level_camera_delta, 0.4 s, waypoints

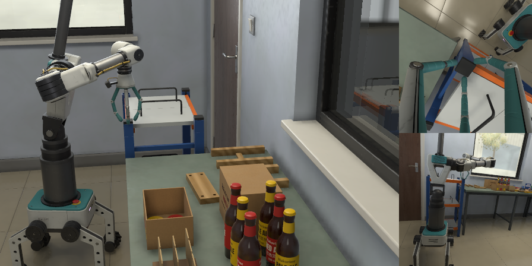R -306 708 2134, 1 100 1, -16 -1 99, 47, tips 0 -29 196, 27 13 197, -28 13 198. Base. Camera 1620, 0 34 94, 100 1 0

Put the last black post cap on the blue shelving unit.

R500459506510500483521t500488503i508507502m493507502 B500500500
